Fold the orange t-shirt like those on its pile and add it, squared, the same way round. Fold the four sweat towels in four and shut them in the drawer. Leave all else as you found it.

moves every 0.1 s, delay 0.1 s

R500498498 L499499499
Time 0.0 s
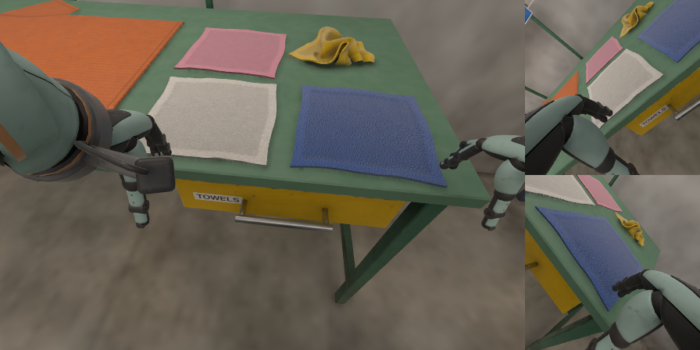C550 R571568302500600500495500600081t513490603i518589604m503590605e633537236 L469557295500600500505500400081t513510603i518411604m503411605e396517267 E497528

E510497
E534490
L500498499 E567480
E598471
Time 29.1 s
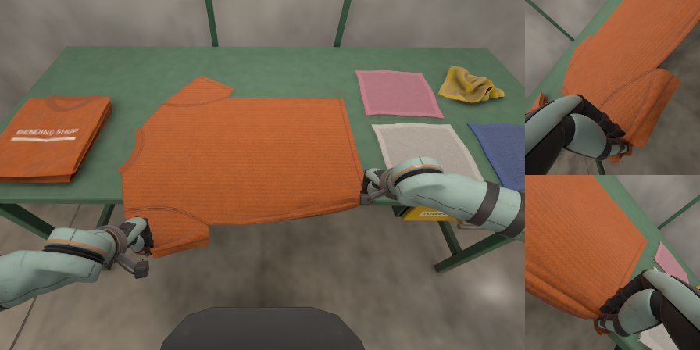C554 R563635331501600491500509600000t513529605i518542605m502542605e622576268 L437634298500600491500491400000t513470606i518459605m504460606e372580242 E500550

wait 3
R500498500499500500500 L500494502
R500497501498500500500 L500489506499500500500
R500497502498500500500 L500487509498500500500
R500497502497500500500 L500486510498500500500
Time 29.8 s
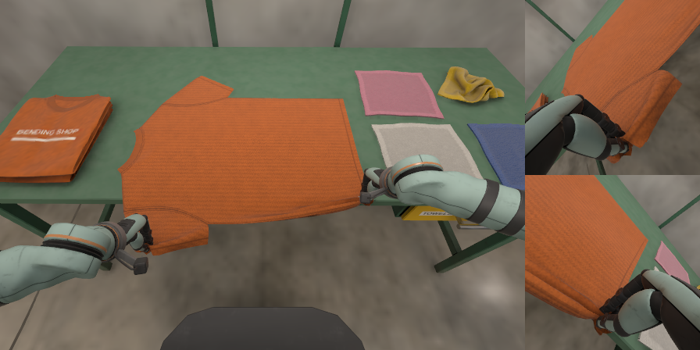C554 R563635332501599489500511599000t513529605i518542605m502542605e622576269 L437632300500600490500490400000t513470606i518459605m504460606e372579246 E500550

R500496503497500500500 L500483512498500500500
R500496503497500500500 L500481515497500500500
R500496504496500500500 L500480517497500500500
R500496505495500500500 L500479519497500500500
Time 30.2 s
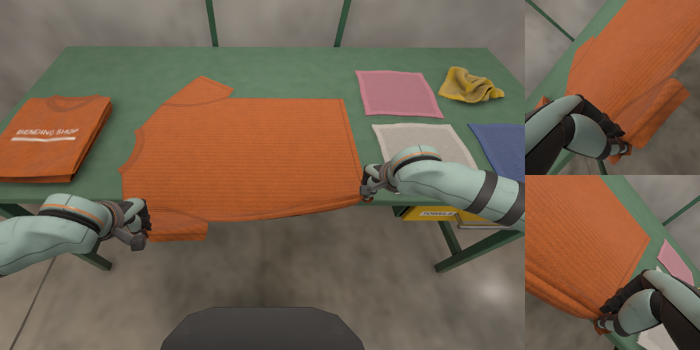C555 R563634333501599484500516599000t513529605i518542605m502542605e621575271 L437625306500599486500486401000t513470606i518459605m504460606e372575253 E500550

R501496506495500500500 L501478522497500500500
R501495506495500500500 L500477524496500500500
R500495507494500501500 L500478525496500500500
R500496507494500500500 L501479526497500500500
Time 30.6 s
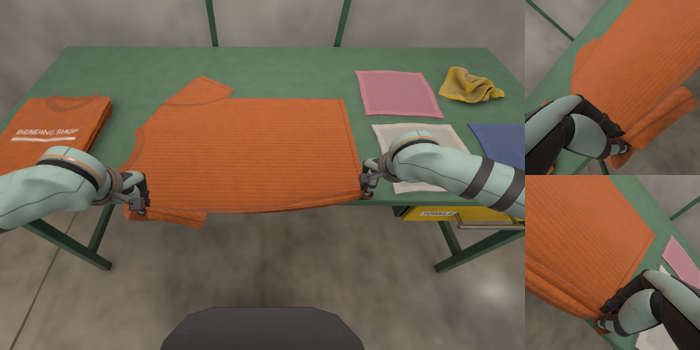C555 R563633336500597476500524597000t513529605i518542605m502542605e619573275 L437615317500598480500480402000t513470606i518459605m504460606e374570263 E500550

R500495507495500500500 L501480526497500500500
R500495507495500500500 L500480526497500500500
R500495508494500500500 L500481527497500500500
R500495508494500500500 L500482528497500500500
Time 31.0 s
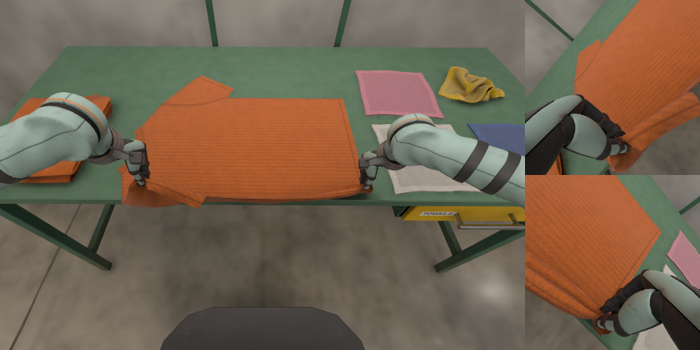C555 R563631339500595467500533595000t513529605i518541605m502541605e616572280 L437607329500597475500475403000t513470606i518459605m504460606e379566273 E500550

R500496508494500500500 L500485529497500500500
R500497509494500500500 L500489530497500500500
R500498509494500500500 L501495531
R500499509494500500500 L500501531
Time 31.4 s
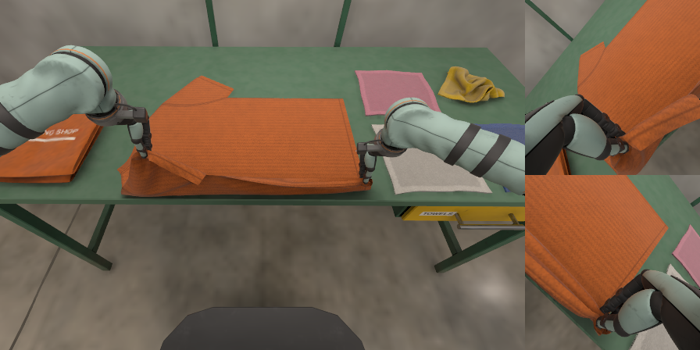C555 R563630343500591458500542591000t513529605i518541605m502541605e612571285 L437602342500595470500470405000t513470606i518459605m504460606e385565283 E500550

R500500508494500500500 L500506529
R500500508495500500500 L500511528502500500500
R500501508495500500500 L500515527
R500502507495500500500 L500517526502500500500
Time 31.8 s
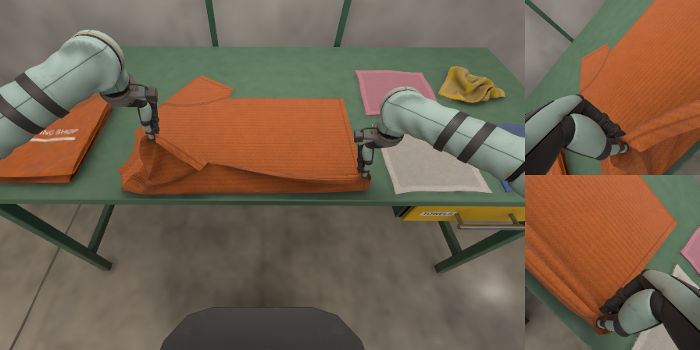C555 R563631347500587450500550587000t513529605i518541605m502541605e607571290 L437606356500595470500470405000t513470606i518459605m504460606e393568289 E500550

R500502507495500500500 L500518525503500500500
R500502507495500500500 L500519524
R500502506495500500500 L500518523503500500500
R500503506496499500500 L500518521
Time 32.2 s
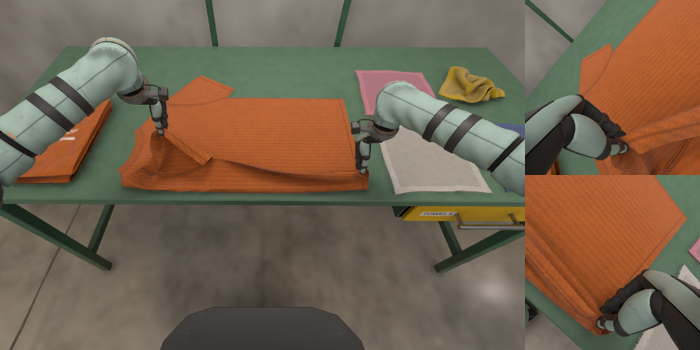C555 R563632350500582443500557582000t513529605i518541605m502541605e601572294 L437614367501596472500472404000t513470606i518459605m504460606e401573293 E500550

R500502505497500500500 L500517518503500501500
R500502504497500500500 L500516515
R500502503497500500500 L500514513502500500500
R500501503498500499500 L500513511502500500500
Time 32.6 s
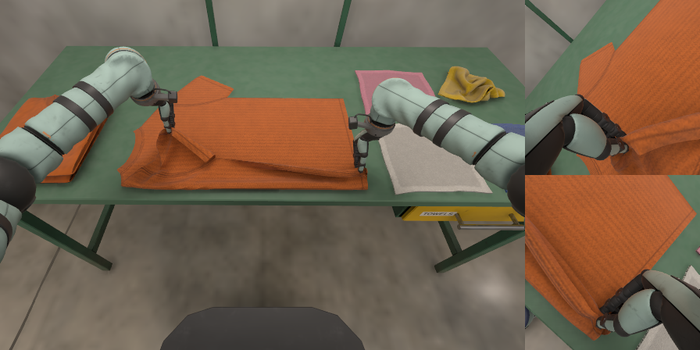C555 R563634353500578438500562578000t513529605i518541605m502541605e597572296 L437622376500597474500474403000t513470606i518459605m504460606e408575297 E500550

R499501503498500499500 L500511508
R500501502 L500508506502500500500
L500503503
hold
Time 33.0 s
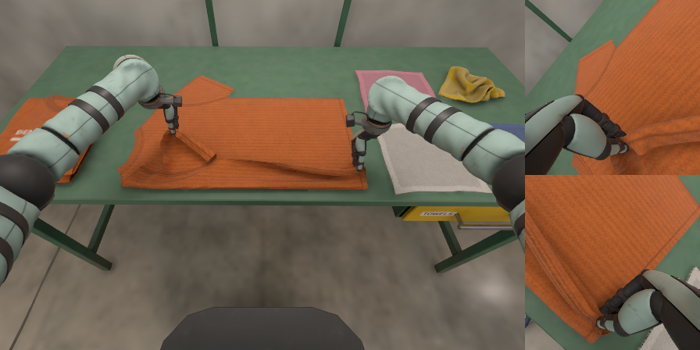C555 R563635354501577436500564577000t513529605i518541605m502541605e594573298 L437627380500597476500476403000t513470606i518459605m504460606e411576298 E500550

hold
hold
hold
R500499499499500501500
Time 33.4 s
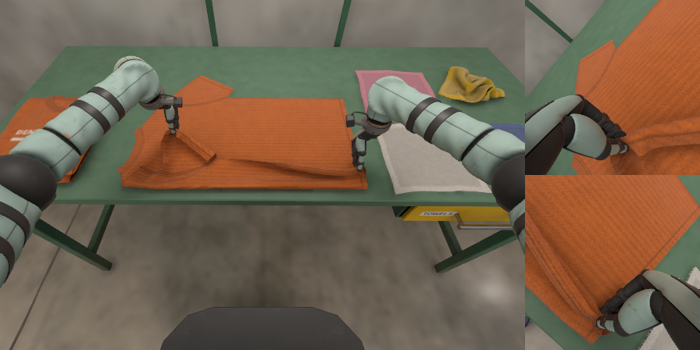C555 R563635354501577436500564577000t513529605i518541605m502541605e594573298 L437627380500597476500476403000t513470606i518459605m504460606e411576298 E500550

L500499499
R500499500 L500502501
R500500500 L500506504501500500500
R500501501 L500510506
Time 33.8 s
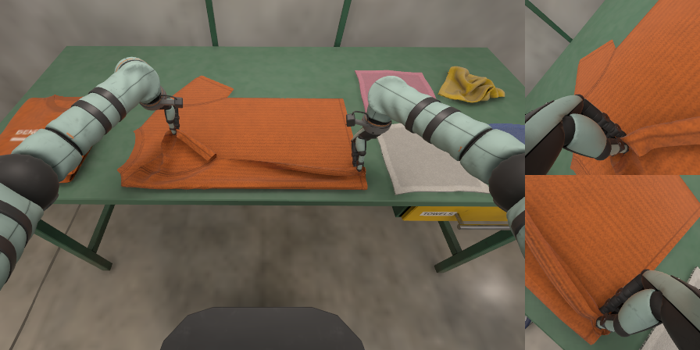C555 R563635355500576435500565576000t513529605i518541605m502541605e593573298 L437629381500597477500477403000t513470606i518459605m504460606e413576298 E500550

R500502502 L501512507502500500500
R500502502 L500513508503500500500
R499502501 L500514508503500500500
R499502501 L500512507
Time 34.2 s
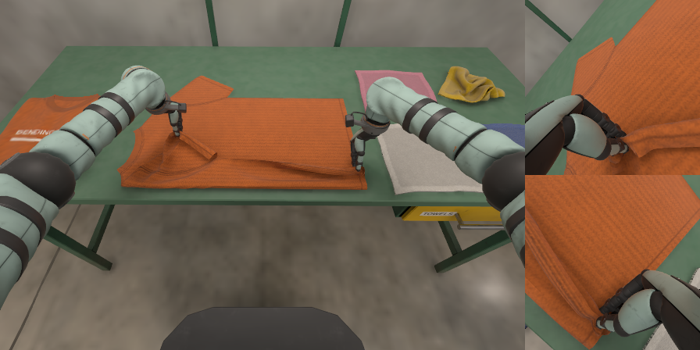C555 R563637356500576435500565576000t513529605i518541605m502541605e591574299 L437635386500598479500479402000t513470606i518459605m504460606e419577300 E500550

R500501501 L500508505502500500500
L500503502
L500500499
hold
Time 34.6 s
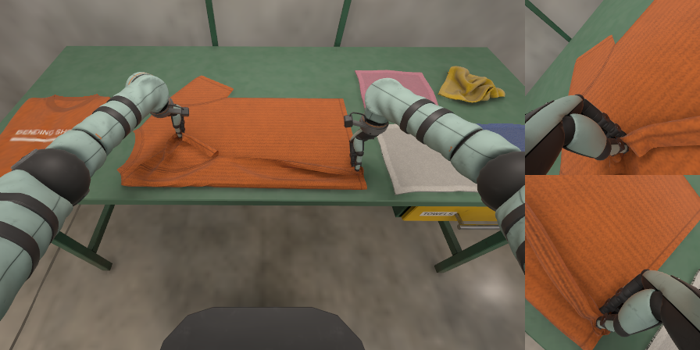C555 R563638356500576435500565576000t513529605i518541605m502541605e590574299 L437638388500598481500481402000t513470606i518459605m504460606e422577301 E500550

hold
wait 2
L500498497
hold
hold
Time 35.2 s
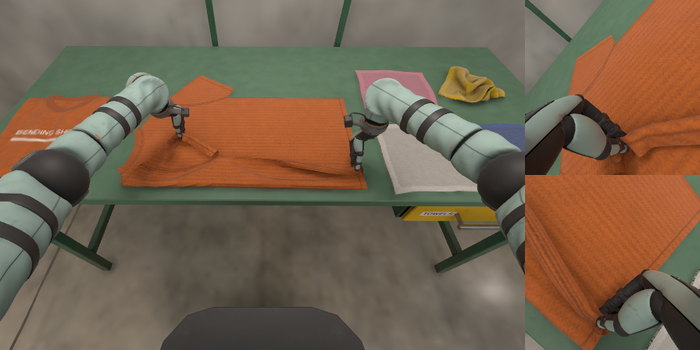C555 R563638356500576435500565576000t513529605i518541605m502541605e590574299 L437638387500598481500481402000t513470606i518459605m504460606e422577301 E500550

hold
Rt503531486i498482491m502493496 Lt504469485i497518491m500508495
Rt501514494i500498498m501504499 Lt502485494i499503498m499496499
Rt500494499i500517502m500519502 Lt500507499i500483502m499484501
Rt500484499i500523500m500522500 Lt500517499i500477500m500476500
Rt500479500i499521499m501520500 Lt500521500i499477499m501478500
Rt500485500i500514498 Lt500515500i499486498m501487499
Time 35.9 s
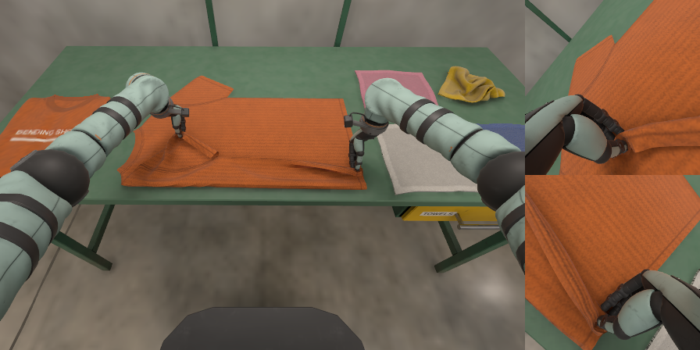C555 R563638356500576435500565576023t513523604i518557606m503558605e590574299 L437638387500598481500481402022t513477605i518443606m503443606e422577301 E500550

Rt500494500i500506499 Lt500506500
Rt500499500i500502500m500501500 Lt500501500i500499500m500499500
hold
hold
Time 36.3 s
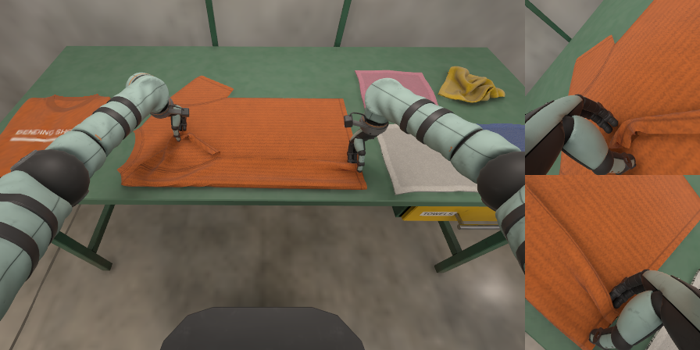C555 R563638356500576435500565576040t513513604i518566605m503566605e590574299 L437638387500598481500481402040t512487605i518434605m504434605e422577301 E500550

Ri500499500
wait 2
R500497503503500500500t500499500i500501500m500501500 L500496501501500500500t500501500i500499500m500499500
R500495509506500500500 L500494505503500500500
R500493513508500500500 L500492508505500500500
R500492515510500499500 L500490510506500500500
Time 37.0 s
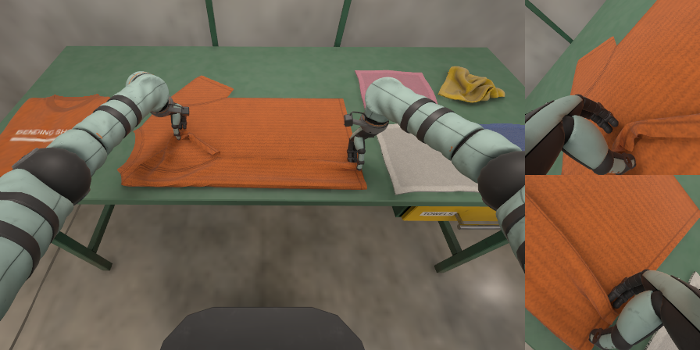C555 R563637360500580440500560580041t513512604i518566605m503566605e590573299 L437637390500599484500484401042t512488605i518434605m504433605e423576302 E500550

R500490516512500499500 L500488510506500500500
R500488517514500500500 L500487509506500500500
R500487516514500500500 L500487507504500500500
R500487514514500500500 L500486506503500500500
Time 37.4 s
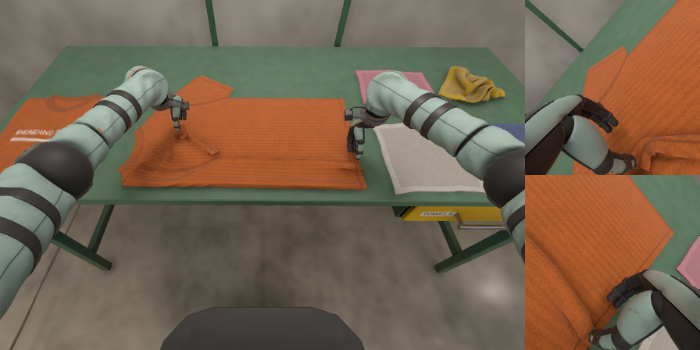C555 R563633368501590456500544590042t513512604i518566605m503566605e593572299 L437633395500600492500492400042t512488605i518434605m504433605e425573303 E500550

R500486513514500500500 L500486505503500500500
R500485513514500500500 L500486504503500500500
R500485512514500500500 L500485503
R500485511514500500500 L500485502502500500500
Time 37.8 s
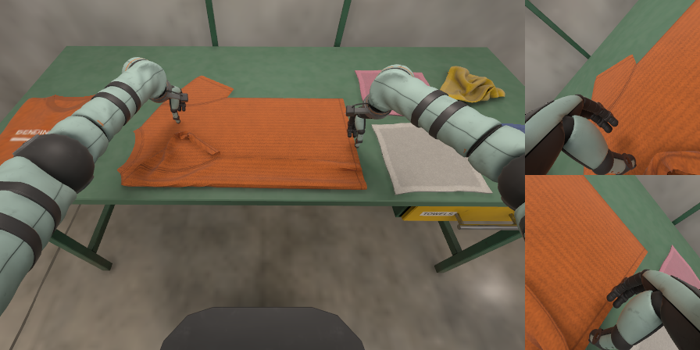C555 R563628376501597476500524597042t513512604i518566605m503566605e597571297 L437627398500600496500496400042t512488605i518434605m504433605e425571305 E500550

R500485509513500500500 L500486501503500500500
R500485507512500500500e507496496 L500487499
R500487504510500500500 L500488498502499500500
R500490502507500500500 L500491498
